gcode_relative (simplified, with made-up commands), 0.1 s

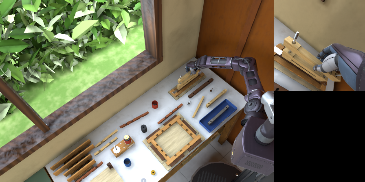R 460 -537 962, -3 7 -100, 86 -51 -6, 11, tips 11 28 106, 19 52 104, 3 52 102, -8 34 55, -18 32 50. Base. Camera 287 491 2397, 27 -46 -85, -92 -37 -10

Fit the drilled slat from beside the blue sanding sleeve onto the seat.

G91 G1 X-0.1 Y0.1 Z-7.1 A0.0 B0.0 C0.0 S0.0
